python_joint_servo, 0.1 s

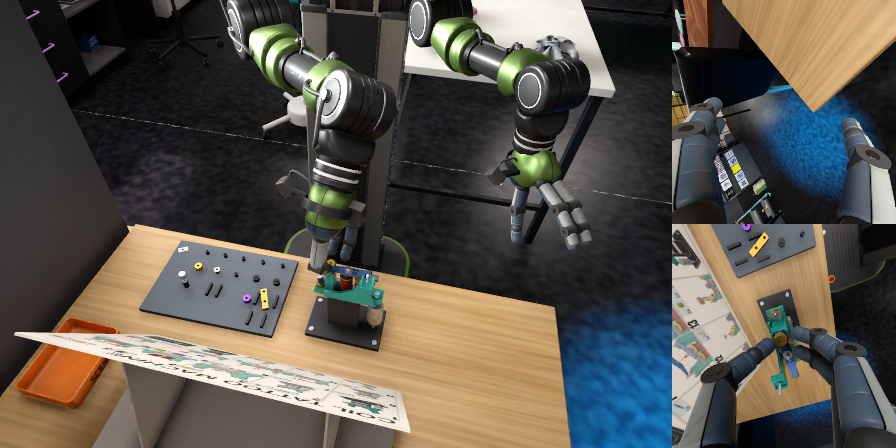R joints -38 21 80 -29 -79 -127, 540 80 1024, -6 1 -100, -96 26 6, 18, tips 0 -18 146, 12 17 147, -12 17 147. L joints 29 -16 118 0 -97 0, 413 404 1008, 61 33 -72, -63 -34 -69, 126, tips 0 75 145, 12 -74 147, -12 -74 147. Torso joints 816. Base. Camera 952 165 1533, -68 -13 -72, -20 98 1
right.servo_j([-0.664, 0.365, 1.404, -0.507, -1.378, -2.221])
right.gripper.move(0.018)
right.move_thumb(0.000, -0.018, 0.146)
right.move_index(0.012, 0.017, 0.147)
right.move_middle(-0.012, 0.017, 0.147)
left.servo_j([0.503, -0.286, 2.058, -0.002, -1.699, -0.005])
left.gripper.move(0.126)
left.move_thumb(0.000, 0.075, 0.145)
left.move_index(0.012, -0.074, 0.147)
left.move_middle(-0.012, -0.074, 0.147)
torso.move(0.816)
base.move(0.000, 0.000, 0.000)

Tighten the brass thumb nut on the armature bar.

right.servo_j([-0.628, 0.312, 1.481, -0.279, -1.206, -2.678])
